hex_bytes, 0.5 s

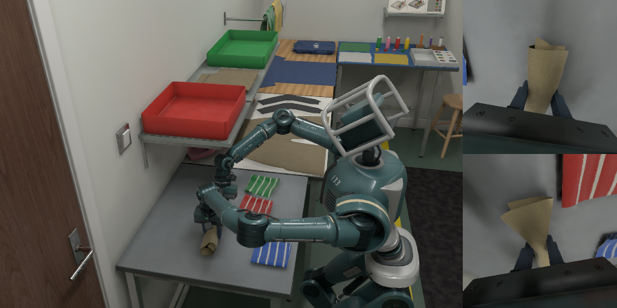R -68 1051 1319, -9 94 -33, 97 0 -25, 26. L -95 1054 1207, 4 99 13, -97 1 24, 40. Base. Camera 1095, -1 51 86, 100 3 0

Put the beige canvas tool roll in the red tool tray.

7CE8177CF800800800D6080F7E37B8800800800AD0800800800
